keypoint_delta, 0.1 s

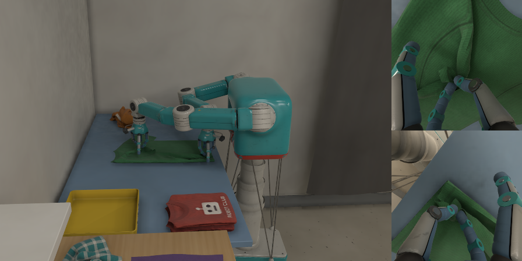R 81 746 1516, 0 100 0, -100 0 -9, 0, tips 0 -7 123, 75 0 122, 0 6 124, -75 0 122. L -249 747 1572, 0 100 -1, -100 0 -9, 0, tips 0 3 123, 75 0 122, 0 -10 124, -76 0 122. Base. Camera 786, 2 38 92, 100 -4 0

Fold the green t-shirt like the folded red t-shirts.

R500499499496500499505500500t500527478i501500500m500463465r499500500 L499495498t500472477i501500500m500538466r499500500 B500500500
